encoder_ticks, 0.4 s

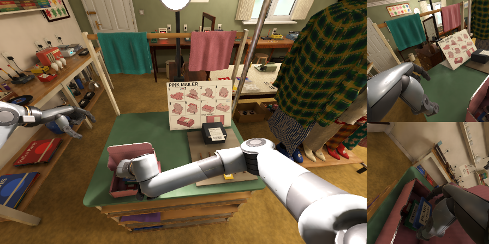R joints 59 21 -89 103 20 -50 32, 438 191 868, 32 -3 -95, 23 97 5, 51, tips 15 1 124, 28 91 125, 6 45 64, -14 42 57. L joints 5 61 12 116 83 -69 11, 546 340 1072, 3 -37 -93, -95 26 -14, 40, tips 17 -7 124, 27 -85 125, 6 -44 75, -13 -40 67. Torso joints 693. Base. Head -6 43. Camera 133 -7 1453, 73 -7 -68, -10 -100 0
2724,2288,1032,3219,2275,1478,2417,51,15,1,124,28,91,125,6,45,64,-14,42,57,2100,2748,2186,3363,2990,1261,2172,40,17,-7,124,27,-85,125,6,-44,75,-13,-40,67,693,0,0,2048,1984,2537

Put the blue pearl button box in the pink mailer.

2690,2272,1018,3167,2236,1517,2418,35,17,12,124,27,82,126,6,45,64,-13,42,57,2100,2747,2187,3363,2991,1261,2171,40,17,-8,124,27,-86,125,6,-44,75,-13,-40,66,693,0,0,2048,1985,2537
